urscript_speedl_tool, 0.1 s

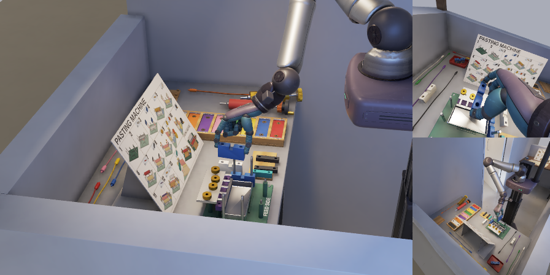R 46 934 1396, -19 92 -33, -95 -9 29, 48, tips 15 4 125, 15 89 126, 6 45 63, -10 42 56, -22 42 51. Base. Camera 1156, -1 54 84, 100 3 0

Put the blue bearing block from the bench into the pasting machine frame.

speedl(in_tool([0.165, -0.052, 0.083, 0.09, 0.01, -0.23]), a=5)
rq_move(168)
set_thumb([0.000, 0.000, 0.000])
set_index([0.000, 0.000, 0.000])
set_middle([0.000, 0.000, 0.000])
set_ring([0.000, 0.000, 0.000])
set_little([0.000, 0.000, 0.000])
set_base([0.000, 0.000, 0.00])
